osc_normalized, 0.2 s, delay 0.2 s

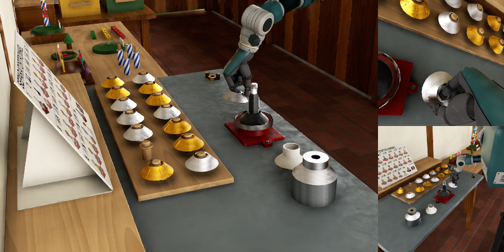R 215 -460 68, -19 25 -95, 57 -76 -32, 0, tips 15 40 124, 17 55 125, 6 44 68, -10 41 60, -21 40 55. Base. Camera 1335 397 615, -65 -63 -42, -68 73 -4

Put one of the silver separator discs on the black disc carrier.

[0.000, 0.002, 0.008, 0.003, 0.005, -0.001, 1.00, 0.000, 0.000, 0.000, 0.000, 0.000, 0.000, 0.000, 0.000, 0.000, 0.000, 0.000, 0.000, 0.000, 0.000, 0.000, 0.000, 0.000, 0.000]
